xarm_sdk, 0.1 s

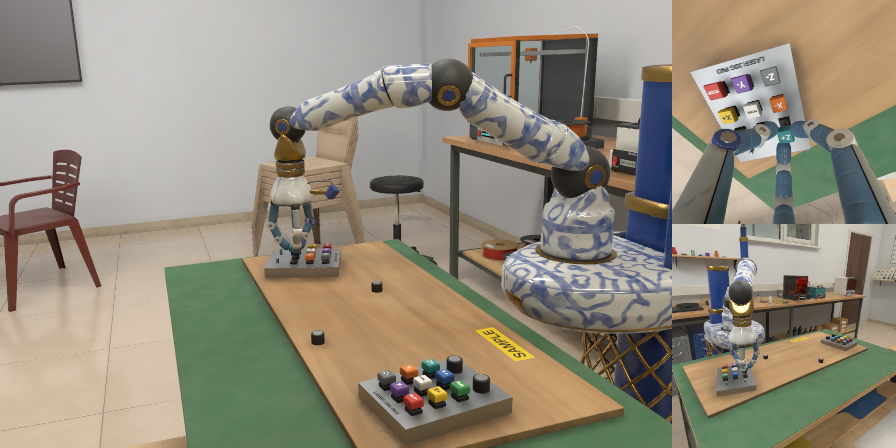R 620 -187 79, 0 -1 -100, 89 45 0, 18, tips 0 -16 147, 15 9 146, -15 8 146. Base. Camera 892 1092 462, -27 -93 -25, -96 28 -4
arm.set_servo_cartesian([619.6, -187.4, 79.3, -179.9, 0.5, 116.8])
arm.set_gripper_position(107)
arm.move_thumb(0.0, -16.4, 146.6)
arm.move_index(15.1, 8.5, 145.9)
arm.move_middle(-14.9, 8.3, 146.1)
base.move(0.0, 0.0, 0.0)

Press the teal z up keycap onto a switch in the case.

arm.set_servo_cartesian([620.5, -187.8, 78.0, -180.1, 0.6, 116.4])
arm.set_gripper_position(18)
arm.move_thumb(0.0, -10.8, 144.0)
arm.move_index(8.9, 3.9, 143.0)
arm.move_middle(-8.8, 3.7, 143.1)
